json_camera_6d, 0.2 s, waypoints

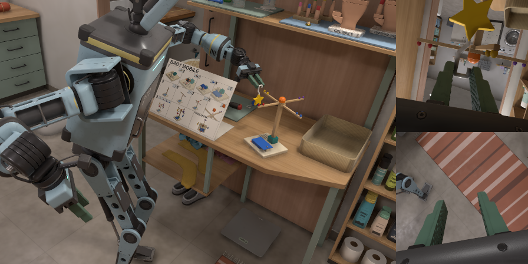R -273 186 824, 35 68 64, 40 51 -76, 42. L 287 -220 1603, 41 75 -52, 88 -19 43, 23. Base. Camera 900, 8 -85 -53
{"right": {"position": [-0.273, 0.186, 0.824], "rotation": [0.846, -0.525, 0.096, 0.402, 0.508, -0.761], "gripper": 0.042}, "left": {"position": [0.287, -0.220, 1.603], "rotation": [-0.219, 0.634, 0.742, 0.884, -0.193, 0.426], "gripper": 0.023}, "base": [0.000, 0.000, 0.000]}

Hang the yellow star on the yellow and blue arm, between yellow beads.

{"right": {"position": [-0.273, 0.186, 0.824], "rotation": [0.846, -0.525, 0.096, 0.402, 0.508, -0.761], "gripper": 0.042}, "left": {"position": [0.287, -0.220, 1.603], "rotation": [-0.218, 0.635, 0.741, 0.884, -0.194, 0.425], "gripper": 0.015}, "base": [0.000, 0.000, 0.000]}
